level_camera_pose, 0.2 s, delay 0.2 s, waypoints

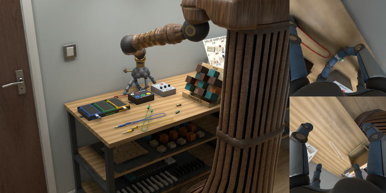R 672 655 2333, 0 100 0, -83 0 -55, 195, tips 0 -110 179, 109 0 179, 0 109 179, -109 0 179. L -33 937 2310, 2 100 2, -62 -1 78, 8, tips 0 14 162, 146 0 157, 0 -15 162, -132 0 168. Base. Camera 938, 0 39 92, 100 1 0
R668664833500600500417500445195t500500500i500500500m500500500r500500500 L492734828502600502438499578008t500500500i500500500m500500500r500500500 B500500500

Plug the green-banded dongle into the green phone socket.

L492735827503600503438500578000t500478480i491500508m500533468r510500506
